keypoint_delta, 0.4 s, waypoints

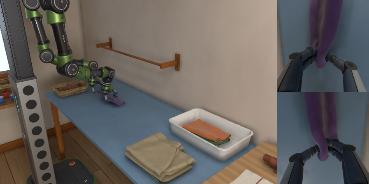R -213 751 1710, 29 88 38, 71 -46 53, 5, tips 0 -10 142, 12 12 146, -12 12 145. L -323 752 1861, 45 88 16, -71 46 -53, 7, tips 0 10 141, 12 -14 145, -12 -15 145. Base. Camera 811, -1 38 93, 100 3 0

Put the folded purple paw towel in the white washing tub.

R504479494524485517515486510t500507498i500492497m500493497 L503479495525485518513488508t500495499i500508497m500508497 B500500500
